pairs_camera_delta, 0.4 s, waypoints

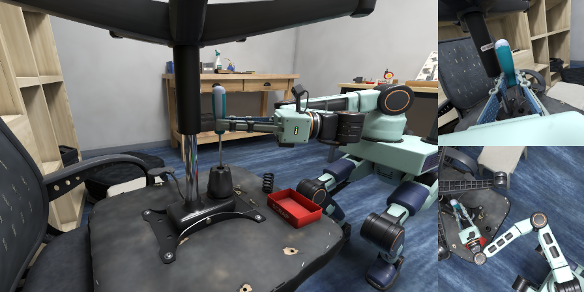R 15 -54 494, -100 -3 4, 5 -34 94, 21. Base. Camera 886, 0 -94 -33

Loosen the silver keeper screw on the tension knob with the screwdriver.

position x=-1 y=+2 z=+0 rotation rx=+0.1 ry=+0.1 rz=-0.3 grip=-21 | base forward=+0 left=+0 turn_left=+0.0
